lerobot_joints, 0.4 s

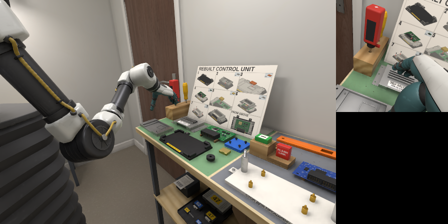R joints 10 16 108 1 -71 51, 526 -332 139, 33 23 -92, 75 -65 11, 96, tips 15 -12 123, 21 106 124, 4 106 125, -13 107 122, -28 104 102. Torso joints 442. Base. Camera -199 -581 356, 90 28 -32, 26 -96 -9
{"j1.pos": 9.6, "j2.pos": 16.4, "j3.pos": 107.7, "j4.pos": 0.9, "j5.pos": -71.0, "j6.pos": 51.4, "grip.pos": 100, "thumb_x.pos": 15.0, "thumb_y.pos": -12.0, "thumb_z.pos": 123.1, "index_x.pos": 21.1, "index_y.pos": 105.6, "index_z.pos": 124.2, "middle_x.pos": 4.0, "middle_y.pos": 106.3, "middle_z.pos": 125.3, "ring_x.pos": -12.5, "ring_y.pos": 106.7, "ring_z.pos": 121.6, "little_x.pos": -28.1, "little_y.pos": 104.4, "little_z.pos": 102.2, "t1.pos": 441.8, "forward.pos": 0.0, "left.pos": 0.0, "turn_left.pos": 0.0}

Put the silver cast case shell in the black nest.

{"j1.pos": 14.1, "j2.pos": 7.8, "j3.pos": 104.4, "j4.pos": -3.8, "j5.pos": -75.4, "j6.pos": 48.7, "grip.pos": 100, "thumb_x.pos": 14.9, "thumb_y.pos": -12.0, "thumb_z.pos": 123.1, "index_x.pos": 21.1, "index_y.pos": 105.6, "index_z.pos": 124.3, "middle_x.pos": 3.9, "middle_y.pos": 106.3, "middle_z.pos": 125.3, "ring_x.pos": -12.6, "ring_y.pos": 106.7, "ring_z.pos": 121.6, "little_x.pos": -28.1, "little_y.pos": 104.3, "little_z.pos": 102.2, "t1.pos": 441.8, "forward.pos": 0.0, "left.pos": 0.1, "turn_left.pos": 0.0}
